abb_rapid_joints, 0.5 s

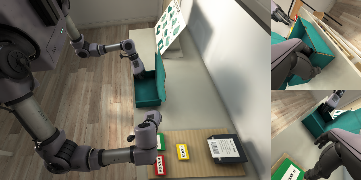R joints 4 32 92 -113 79 83, 444 -267 890, 32 -4 -95, 1 100 -4, 78, tips 15 1 125, 25 95 125, 5 93 125, -11 40 66, -27 38 59. L joints -4 4 101 -144 77 83, 407 107 830, 35 10 -93, -4 100 9, 4, tips 14 -38 123, 21 -57 124, 5 -57 124, -12 -44 55, -28 -40 50. Torso joints 673. Base. Camera 390 -488 1559, -3 55 -83, 100 -6 -8
T_ROB_R: MoveAbsJ [3.7,31.7,92.1,-113.3,78.7,83.2], vmax, fine, tool0;
T_ROB_R: g_MoveTo 77.5;
T_ROB_R: Set_thumb [15.0,1.4,124.5];
T_ROB_R: Set_index [24.9,95.1,125.3];
T_ROB_R: Set_middle [5.0,92.7,125.5];
T_ROB_R: Set_ring [-11.3,40.1,65.5];
T_ROB_R: Set_little [-27.1,37.7,59.4];
T_ROB_L: MoveAbsJ [-4.5,4.2,100.7,-143.9,77.5,83.4], vmax, fine, tool0;
T_ROB_L: g_MoveTo 3.7;
T_ROB_L: Set_thumb [13.7,-38.2,123.5];
T_ROB_L: Set_index [21.4,-57.0,123.7];
T_ROB_L: Set_middle [5.0,-56.8,124.1];
T_ROB_L: Set_ring [-11.9,-43.6,54.9];
T_ROB_L: Set_little [-27.8,-40.2,50.4];
Set_torso [672.6];
Set_base [0.0,0.0,0.0];

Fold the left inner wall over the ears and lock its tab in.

T_ROB_R: MoveAbsJ [2.8,38.5,81.3,-100.1,71.6,77.5], vmax, fine, tool0;
T_ROB_R: g_MoveTo 94.9;
T_ROB_R: Set_thumb [15.0,-7.8,124.5];
T_ROB_R: Set_index [25.6,101.8,125.2];
T_ROB_R: Set_middle [5.0,101.2,125.5];
T_ROB_R: Set_ring [-11.5,40.1,65.7];
T_ROB_R: Set_little [-27.2,37.7,59.1];
T_ROB_L: MoveAbsJ [-4.6,4.4,99.4,-143.8,76.7,82.9], vmax, fine, tool0;
T_ROB_L: g_MoveTo 0.5;
T_ROB_L: Set_thumb [18.1,-62.7,112.7];
T_ROB_L: Set_index [20.3,-48.5,120.6];
T_ROB_L: Set_middle [5.0,-45.5,119.6];
T_ROB_L: Set_ring [-11.7,-43.4,55.4];
T_ROB_L: Set_little [-27.8,-40.2,50.3];
Set_base [0.0,0.1,0.0];
